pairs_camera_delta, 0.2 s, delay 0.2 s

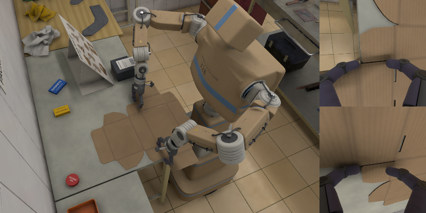R -130 -10 1477, -17 82 55, 41 57 -71, 47, tips 0 -32 131, 0 32 131. L 9 235 1303, -36 47 81, -40 -86 32, 48, tips 0 32 130, 0 -32 131. Base. Camera 1189, 5 -60 -80

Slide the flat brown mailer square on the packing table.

R: position x=+16 y=-30 z=-6 rotation rx=-2.7 ry=+5.0 rz=-5.6 grip=+1 thumb thumb_x=+0 thumb_y=-1 thumb_z=+0 index index_x=+0 index_y=+0 index_z=+0 | L: position x=+22 y=-13 z=-21 rotation rx=+7.1 ry=+3.3 rz=+0.3 grip=-1 thumb thumb_x=+0 thumb_y=+1 thumb_z=+0 index index_x=+0 index_y=-1 index_z=+0 | base forward=+0 left=+0 turn_left=+0.0
